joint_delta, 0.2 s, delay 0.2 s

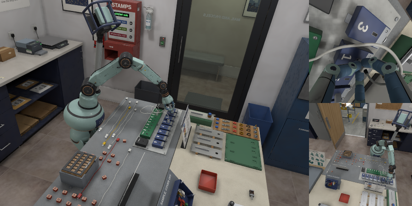R joints -20 36 87 -23 26 38, 621 198 941, 44 2 -90, 90 -1 44, 4, tips 0 -6 144, 11 3 145, -11 4 145. Torso joints 274. Base. Camera 885 -1425 2023, -21 82 -53, 95 30 8

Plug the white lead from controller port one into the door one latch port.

R501510497495496505514t500518489i472487479m528486479 B500500500
